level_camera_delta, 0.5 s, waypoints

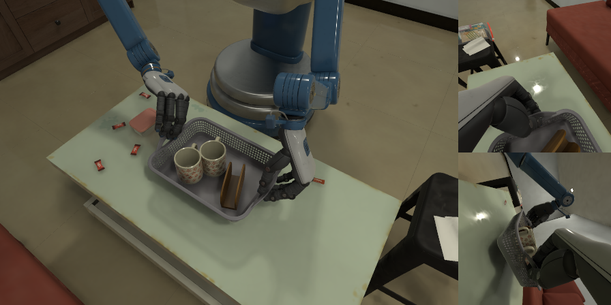R -190 713 645, -7 69 -72, 79 -40 -45, 0, tips 21 59 176, 28 71 177, 6 74 176, -17 66 170, -39 73 155. L 89 705 426, -55 82 -13, -73 -41 54, 0, tips 21 -56 176, 29 -75 178, 6 -75 177, -18 -77 173, -40 -75 155. Camera 1265, -1 78 62, 100 2 0

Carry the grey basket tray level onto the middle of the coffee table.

R485543522501500500501t501526489i500486494m500492496r500499500l500500500 L489542522501500500501t506471488i499516493m500506497r501505498l500499500
